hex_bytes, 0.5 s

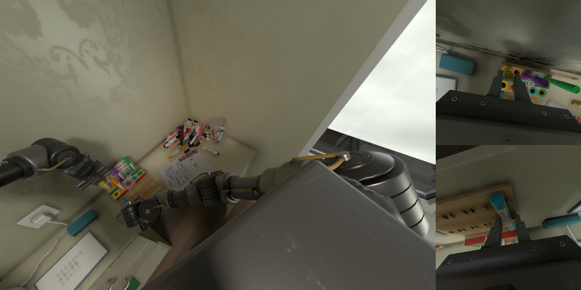R -420 729 225, -54 76 35, -54 -1 -84, 27. L -543 616 306, -29 94 19, 54 0 84, 23. Base. Camera 758, 0 76 65, 100 0 0

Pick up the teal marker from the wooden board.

8017FA811800800800FF7818801632800800800CAD800800800
